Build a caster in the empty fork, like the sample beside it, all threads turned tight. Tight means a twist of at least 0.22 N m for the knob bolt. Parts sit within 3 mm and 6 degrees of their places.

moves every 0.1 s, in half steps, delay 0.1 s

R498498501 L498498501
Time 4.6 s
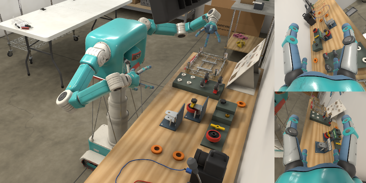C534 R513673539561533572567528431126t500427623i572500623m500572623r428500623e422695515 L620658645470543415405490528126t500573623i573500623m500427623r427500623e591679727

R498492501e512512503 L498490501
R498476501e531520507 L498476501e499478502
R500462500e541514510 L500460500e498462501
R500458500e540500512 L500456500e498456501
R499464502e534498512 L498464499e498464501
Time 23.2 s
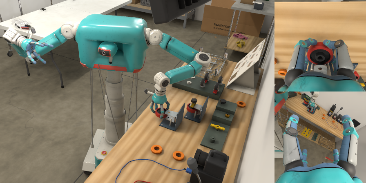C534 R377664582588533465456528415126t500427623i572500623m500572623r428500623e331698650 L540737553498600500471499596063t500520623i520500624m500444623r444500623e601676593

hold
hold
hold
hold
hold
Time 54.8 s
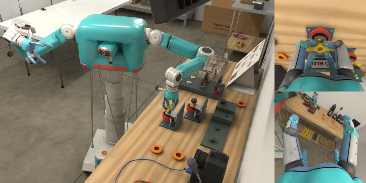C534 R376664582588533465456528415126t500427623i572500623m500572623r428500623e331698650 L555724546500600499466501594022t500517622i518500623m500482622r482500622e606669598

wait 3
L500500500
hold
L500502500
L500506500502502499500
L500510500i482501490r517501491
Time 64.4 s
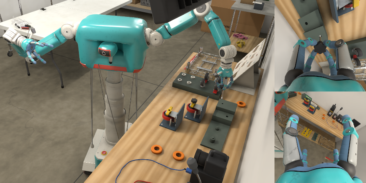C534 R376664582588533465456528415126t500427623i572500623m500572623r428500623e331698650 L628698567512599490401513503027t500520622i520500622m500479622r480500622e595606628

L409476476478472491500e455454504
L407482475476472495500e472472511
L409484476476472497500e484484512
L409490476475474501500e497496510
L408492473479474508500e517514507
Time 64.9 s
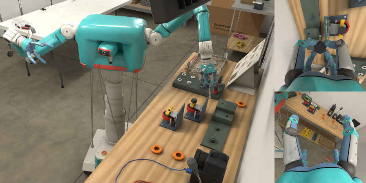C534 R377664582588533465456528415126t500427623i572500623m500572623r428500623e331698650 L604693560523594475405517475027t500520622i520500622m500479622r480500622e588598630

L410494474489474516500e540538497
L416494473500474523500e547550482
L417496472507474525500e542552462
L418498474512476524500
L437498482511482518500
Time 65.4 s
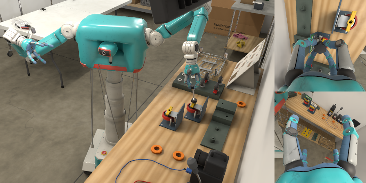C534 R377664582588533465456528415126t500427623i572500623m500572623r428500623e331698650 L582692553515596474411502455027t500520622i520500622m500479622r480500622e597607626

L458498488507488510500e539570466
L469498491506490508500e546592470
L471498492505490506500e552632463
L472498490505490506500e540640455
L464500487507490506500
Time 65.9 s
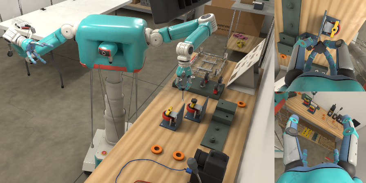C534 R376664582588533465456528415126t500427623i572500623m500572623r428500623e331698650 L570692550507598483418496443027t500520622i520500622m500479622r480500622e608630616

L446514484512484508500
L433530480516478509500
L447546482517478507500
L471554492513482504500
L489540501508488502500
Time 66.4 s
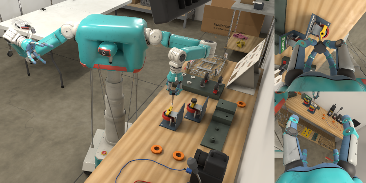C534 R376664581588533465456528415126t500427623i572500623m500572623r428500623e331698650 L556699545501600495428498430027t500520622i520500622m500479622r480500622e607658598

L497522503504494501500
L502508501
hold
hold
L499496502
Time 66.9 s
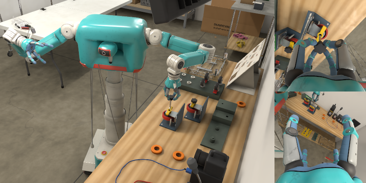C534 R376664582588533465456528415126t500427623i572500623m500572623r428500623e331698650 L555705545501600499432500426027t500520622i520500622m500479622r480500622e605662596

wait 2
Li478501488r524501487
hold
L500498500
L499502502
L499506504
L499508504
L499510504
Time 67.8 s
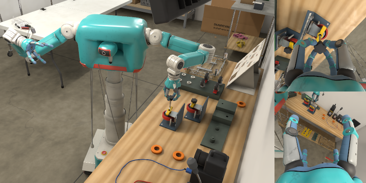C534 R377664582588533465456528415126t500427623i572500623m500572623r428500623e331698650 L555706545501600499432500426027t500520622i520500622m500479622r480500622e605662596

L499510502
L499510502
L501508502
L501508502
L500508500499500502500
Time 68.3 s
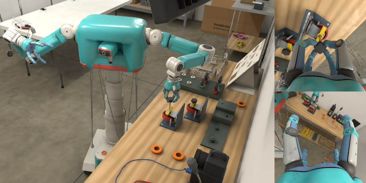C534 R376664582588533465456528415126t500427623i572500623m500572623r428500623e331698650 L555709545501600499432500426027t500520622i520500622m500479622r480500622e606664597

L500510500
L499508502
L499508502i478501488r524501486
L499510502i478501488r524501486
L500510500i478501488r524501486
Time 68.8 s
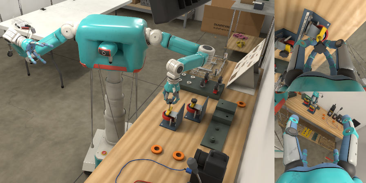C534 R376664582588533465456528415126t500427623i572500623m500572623r428500623e331698650 L555712545500600499432499426027t500520622i520500622m500479622r480500622e606665597

L500508500i478501488r524501487
L499508502i478501488r524501487
L499508502i478501488r524501487
L499508502i478501488r524501487
L499510502502500501500i478501488r524501487
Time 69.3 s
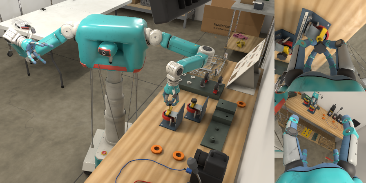C534 R377664582588533465456528415126t500427623i572500623m500572623r428500623e331698650 L555716545500600499432499426027t500520622i520500622m500479622r480500622e606667597

L499510502i478501488r524501487
L502510501i478501488r524501487
L502508501i478502488r524501487
L499508502i478502488r524502487
L499508502i478502488r524502487
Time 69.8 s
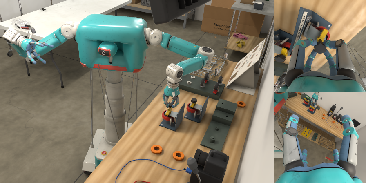C534 R377664582588533465456528415126t500427623i572500623m500572623r428500623e331698650 L555719545500600500432500426027t500520622i520500622m500479622r480500622e605668597

L499510502i478502488r524502487
L500510500i478502488r524502487
L500508500i478502488r524502487
L499508502i478502488r524502487
L501508502i478502488r524502487
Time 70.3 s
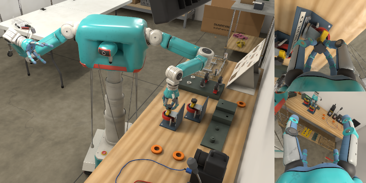C534 R376664582588533465456528415126t500427623i572500623m500572623r428500623e331698650 L555722545500600500432500426027t500520622i520500622m500479622r480500622e605670598

L501506502i478502488r524502487
L499498502i478502488r523502487
Li478502488r523502487
Li478502488r523502487
Li478502488r523502487
Li478502488r523502487
Li478502488r523502487
Li478502489r523502488
L498498501499516502500t500485492i479502489m500523488r522502488
L498498501499538502500i479502489m500522488r522502488
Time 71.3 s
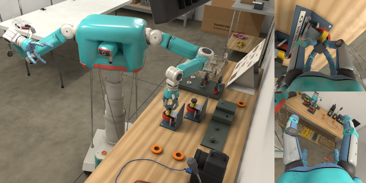C534 R377664582588533465456528415126t500427623i572500623m500572623r428500623e331698650 L555723546500600500431500427027t500520622i521500622m500479622r480500622e605670598

L498498501500568500500i479502490r521502489
L498498499498594499500i480502490m500522489r521502489
L498498499498608501500t500486493i480502490r521502489
L498498499499612502500i480502490m500521489r521502489
L498498499499614502500i480502490r521502489
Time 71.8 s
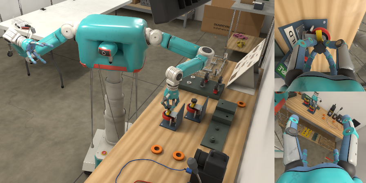C534 R377664582588533465456528415126t500427623i572500623m500572623r428500623e331698650 L555723546500600499401500483027t500520622i521500622m500479622r480500622e606668598

L498498499499614502500i480502490r521502489
L498498499498614501500i480502490r521502489
L498498499498614501500i480502490r521502489
L498498499498614501500i480502490r521502489
L498498499498612501500i480502490r521502489
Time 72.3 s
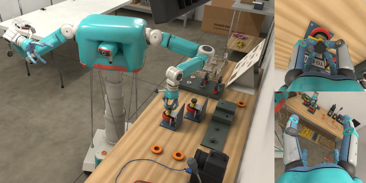C534 R377664582588533465456528415126t500427623i572500623m500572623r428500623e331698650 L555723546499600500435500576027t500520622i520500622m500479622r480500622e606666598

L498498499500612500500i481502490r521502489
L496498499500614500500i481502490r521502489
L496498499499614502500i480502490r521502489
L496498499498612501500i481502490r521502489
L496498499498582501500i481502491r521502490
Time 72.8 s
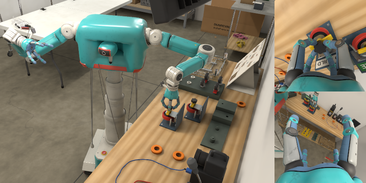C534 R377664582588533465456528415126t500427623i572500623m500572623r428500623e331698650 L555723546500600500531500595027t500520622i520500622m500479622r480500622e606664597

L496498501499538502500i481502491r521502490
Li481502490r521502489
Li481502490r521502489
L499498502500500500500i481502490r521502489
Li481502490r521502489
Li481502490r521502489
Li481502490r521502489
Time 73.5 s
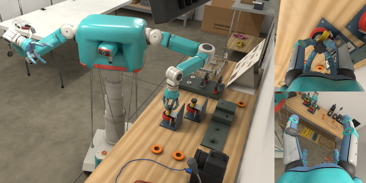C534 R377664582588533465456528415126t500427623i572500623m500572623r428500623e331698650 L555723546500600500563500578027t500520622i520500622m500479622r480500622e606663597

Li481502490r521502489
Li481502490r521502489
Li481502490r521502489
Li481502490r521502489
Li481502490r521502489
Lt500491496i488501495m500513494r513501494
L498498499500498500500t500498499i498500499m500502499r502500499
L496498499499490502500t500501500i501500500m500499500r499500500
L496498499499478502500t500502500i502500500m500498500r498500500
L498498499500458500500t500503500i503500500m500497500r497500500
L498498499500426500500t500504500i505500500m500495500r495500500
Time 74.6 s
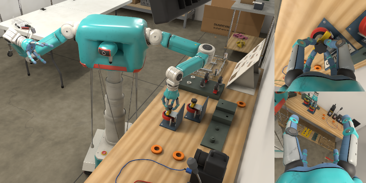C534 R377664582588533465456528415126t500427623i572500623m500572623r428500623e331698650 L555723545499600500554501584032t500523623i523500623m500478622r476500623e606664597

L499498502500400500500t500505500i505500500m500495500r495500500
L501498502502390501500r496500500
L502496501502388499500r498500500
L500498500502388499500
L500498500501388498500
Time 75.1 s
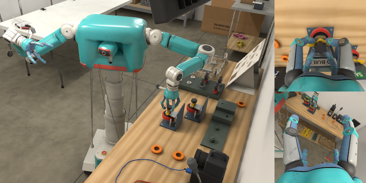C534 R376664582588533465456528415126t500427623i572500623m500572623r428500623e331698650 L555723545499600500465500593042t500528623i528500623m500472622r471500623e606665597

L499498502500388500500
L499496502500388500500
L499498502500388500500m500499500
L500498500501388498500
L500498500502390499500
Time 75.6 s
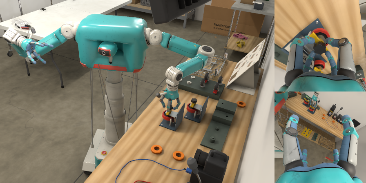C534 R376664582588533465456528415126t500427623i572500623m500572623r428500623e331698650 L555723546499600499402499518043t500528623i528500623m500472623r471500623e606666597

L502496501502390501500
L501498502500388500500
L499498502501388498500
L498498501502388501500
L500498500500388500500
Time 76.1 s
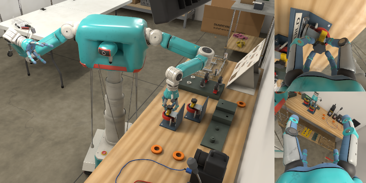C534 R376664582588533465456528415126t500427623i572500623m500572623r428500623e331698650 L555723545499600500442499419044t500528623i528500623m500471623r471500623e605669598

L502498501501388498500e498516501
L500496500502390499500
L500498500502388501500
L499498502500388500500
L501498502501388498500
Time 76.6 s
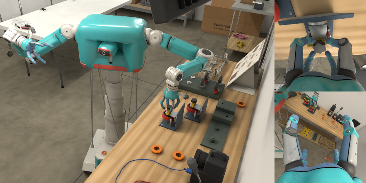C534 R376664582588533465456528415126t500427623i572500623m500572623r428500623e331698650 L555723545499600499540500408044t500528623i528500623m500471623r471500623e605672598

L499496502502388499500
L500498500502388501500
L500498500500390500500
L501498502501390498500
L499496502502388501500
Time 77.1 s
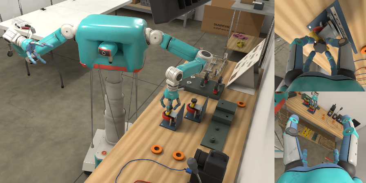C534 R377664582588533465456528415126t500427623i572500623m500572623r428500623e331698650 L555723545499600499597500476044t500528623i528500623m500471623r471500623e605675598

L500498500502388501500e495522503
L500498500500406500500
L499498502501448498500
hold
L500498500500498500500
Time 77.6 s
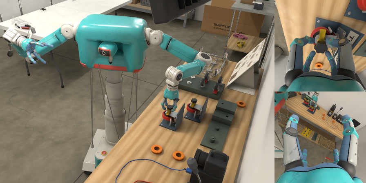C534 R376664582588533465456528415126t500427623i572500623m500572623r428500623e331698650 L555723546500600500587500549044t500528623i528500623m500471623r471500623e603678599

hold
Lt500494500i495500500m500505500r506500500
L500496500500504500500t500489500i489500500m500511500r512500500
L500496500500510500500
L499498502500522500500t500499499i499500499m500501499r502500499
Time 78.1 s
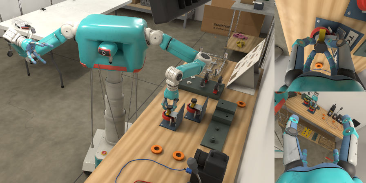C534 R377664582588533465456528415126t500427623i572500623m500572623r428500623e331698650 L555723545500600500589500546032t500523624i521500623m500478623r478500624e604678599

L498498501499542502500t500494496i494500496m500506496r507500495
L498498499499574502500t500488493i486500491m500514491r516500490
L500498500498600501500t500487494i484500492m500516492r518500491
L498496499498610501500t500488494i484500492r517500491
L498494499498612499500
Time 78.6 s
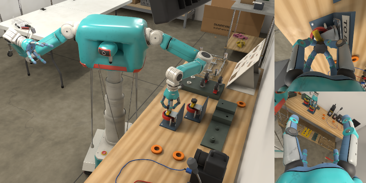C534 R377664582588533465456528415126t500427623i572500623m500572623r428500623e331698650 L555723546499600500599501488029t500522622i520500621m500480621r479500621e604676599

L498496499498612499500
L498496499498612501500r516500492
L498494499498612501500
L498494499498612501500
L499496498499612502500
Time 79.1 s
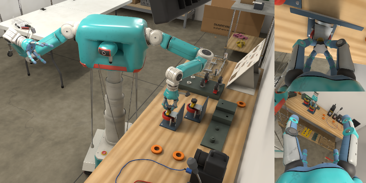C534 R377664582588533465456528415126t500427623i572500623m500572623r428500623e331698650 L555723546500600500531500405028t500522622i520500621m500480621r480500621e605671598

L499494498499612502500
L496494499498610501500
L496496499498610501500
L496496499498612501500
L496494499498612501500
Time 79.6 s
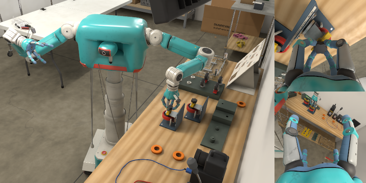C534 R377664582588533465456528415126t500427623i572500623m500572623r428500623e331698650 L555723546500600500435500424028t500522622i520500621m500480621r480500621e605669598

L496494499499612502500
L496496499499612502500
L496496499499612502500
L496494501499612502500
L496494501499612502500
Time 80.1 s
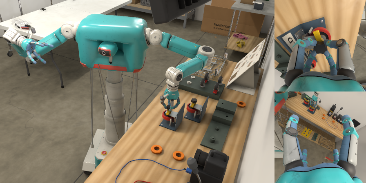C534 R377664582588533465456528415126t500427623i572500623m500572623r428500623e331698650 L555723546500600500401500516028t500522622i520500621m500480621r479500621e606666597

L496496501499612504500
L496496501499612502500
L496494501498612501500
L496496501499612502500
L496496501499612502500
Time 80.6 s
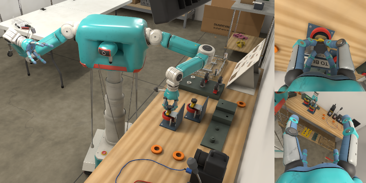C534 R377664582588533465456528415126t500427623i572500623m500572623r428500623e331698650 L555723545500600499453500588028t500522622i520500621m500480621r479500621e606665597

L496494501499612502500
L498496501499612502500
L498496501499610502500
L498496501498594499500
L498496501498552499500
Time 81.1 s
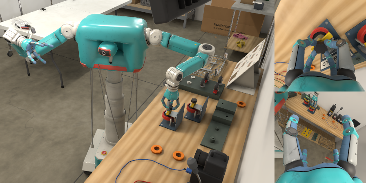C534 R377664582588533465456528415126t500427623i572500623m500572623r428500623e331698650 L555724545500600500556501583028t500522622i520500621m500480621r479500621e606663597

L498494501500516500500
hold
hold
Lt500493497i491500496m500509496r510500496
L499496502500494500500t500499499i498500499m500502499r502500499
L499496502500482500500t500501500i501500500m500499500r499500500
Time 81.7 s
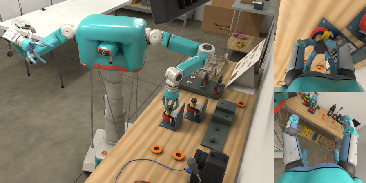C534 R377664582588533465456528415126t500427623i572500623m500572623r428500623e331698650 L555723545500600500561501579029t500523622i520500621m500480621r479500622e606663597

L499496502500466500500t500502500i502500500m500498500r498500500
L499496502500434500500t500502500i502500500m500498500r498500500
L499496502502404501500i502500500
L501498502502392501500m500499500
L501500502502390501500
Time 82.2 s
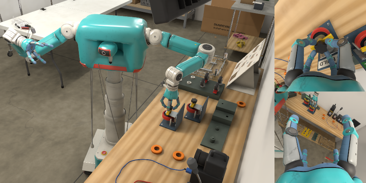C534 R376664582588533465456528415126t500427623i572500623m500572623r428500623e331698650 L555723545499600500509500600035t500526622i523500621m500477621r476500622e606664597

L499498502501388498500
L500496500501388498500e499516502
L500496500500390500500i501500500m500499500r499500500
L501500502502390501500
L501498502502388501500
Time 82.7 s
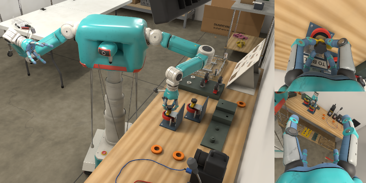C534 R377664582588533465456528415126t500427623i572500623m500572623r428500623e331698650 L555723545499600499420500560037t500526622i524500621m500476621r475500622e606667598

L500496500501388498500t500501500i502500500m500499500r499500500
L500498500501390498500t500502501i502500501m500498501r499500501
L499498502500390500500i503500502m500497502r498500501
L499498502502388501500i502500501
L499498502502388501500t500501500
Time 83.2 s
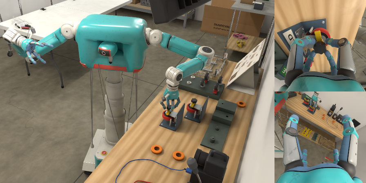C534 R377664582588533465456528415126t500427623i572500623m500572623r428500623e331698650 L555723546499600499407499463041t500527623i527500623m500473623r473500623e606668598

L500498500500388500500t500501500i501500500m500499500r499500500
L500498500501390498500r499500500
L499496502502390499500m500499500
L502496501502388501500r499500500
L502498501500388500500
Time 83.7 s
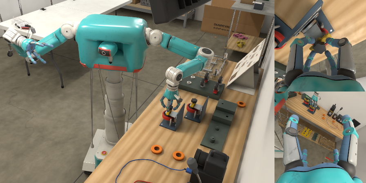C534 R376664582588533465456528415126t500427623i572500623m500572623r428500623e331698650 L555723546500600500474500404043t500528623i528500623m500472623r472500623e605670598

L499498502501390498500
L498498501502390499500
L500498500502388501500
L502498501500388500500
L499498502501390498500
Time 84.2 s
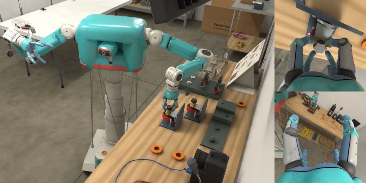C534 R376664582588533465456528415126t500427623i572500623m500572623r428500623e331698650 L555723545499600500569500428043t500528623i528500623m500472623r471500623e605673598

L499498502502390499500e496520501
L500496500502388501500
L500498500500388500500
L499498502501396498500
L499498502500436500500
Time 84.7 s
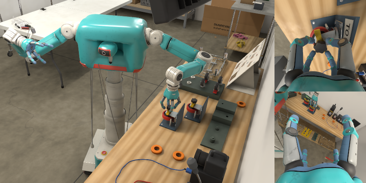C534 R377664582588533465456528415126t500427623i572500623m500572623r428500623e331698650 L555723546500600499595501531043t500528623i528500623m500472623r471500623e604678599

L500498500500476500500
hold
hold
L501496502500504500500t500497500i497500500m500504500r504500500
L501496502500508500500t500489500i489500500m500511500r512500500
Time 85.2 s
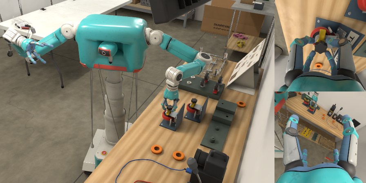C534 R376664582588533465456528415126t500427623i572500623m500572623r428500623e331698650 L555723545500600500587501549043t500528623i528500623m500472623r471500623e604678599

L500498500500518500500t500491500i491500500m500509500r509500500
L500498500500534500500t500496499i494500498m500507498r507500498
L500498500499564502500t500491496i487500494m500513494r513500494
L500498500499594502500t500485492i480500489m500520489r521500488
L500498500498608501500i480500489
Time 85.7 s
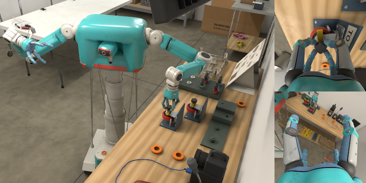C534 R377664582588533465456528415126t500427623i572500623m500572623r428500623e331698650 L555723546499600500599501513028t500522623i521500622m500480623r479500623e604676599

L500496500498610501500i480500490
L498496499498612499500r519500490
L498496499498612499500
L498496499498612501500
L498496499499612502500
